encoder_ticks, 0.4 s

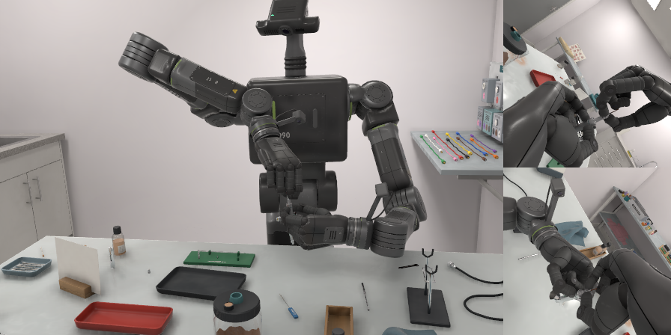R joints 124 30 -122 120 65 -46 76, 440 -44 193, 7 1 -100, 88 46 7, 0, tips 17 35 105, 19 54 107, 7 43 71, -10 40 63, -21 39 57. L joints 33 10 -27 74 118 -71 14, 433 -49 173, -67 -72 18, -73 68 0, 0, tips 18 -35 106, 19 -55 108, 7 -45 63, -10 -43 56, -22 -42 51. Torso joints 369. Base. Camera 1378 -68 502, -97 -5 -24, -4 100 -4
3459,2391,655,3415,2790,1523,2909,0,17,35,105,19,54,107,7,43,71,-10,40,63,-21,39,57,2428,2162,1740,2891,3389,1235,2211,0,18,-35,106,19,-55,108,7,-45,63,-10,-43,56,-22,-42,51,369,0,0,2048

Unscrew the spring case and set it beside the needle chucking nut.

3420,2453,667,3328,3123,1691,2265,1,19,41,103,20,48,104,7,43,66,-10,40,58,-21,40,53,2429,2162,1740,2890,3389,1235,2212,0,21,-55,94,24,-35,90,7,-45,63,-10,-42,57,-22,-42,51,369,0,0,2048
